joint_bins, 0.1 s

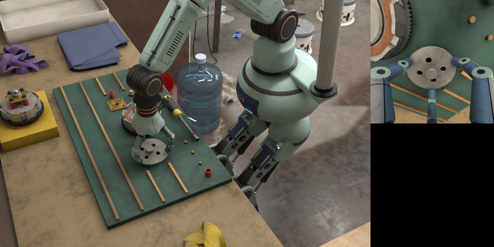R joints -17 33 94 -4 44 -74, 491 155 46, 0 0 -100, -6 100 0, 89, tips 0 -53 147, 45 26 147, -45 26 147. Torso joints 228. Base. Camera 785 989 940, -33 -67 -67, -90 44 0

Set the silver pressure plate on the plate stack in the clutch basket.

128 123 127 128 134 127 133 128 128 128 128 128 128 128 128 128 128 128 128 128
